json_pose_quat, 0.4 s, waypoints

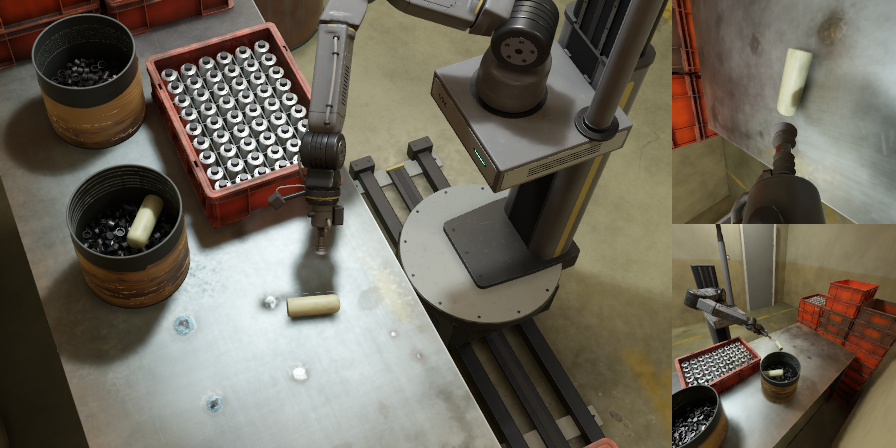R 566 184 102, 28 64 -71, 23 -77 -60, 40. Base. Camera 1014 1088 1734, -26 -49 -83, -91 41 4
{"arm": {"position": [0.566, 0.184, 0.102], "rotation": [0.338, -0.923, -0.058, -0.175], "gripper": 0.040}, "base": [0.000, 0.000, 0.000]}

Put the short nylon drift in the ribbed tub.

{"arm": {"position": [0.572, 0.206, 0.064], "rotation": [0.345, -0.912, -0.144, -0.169]}}
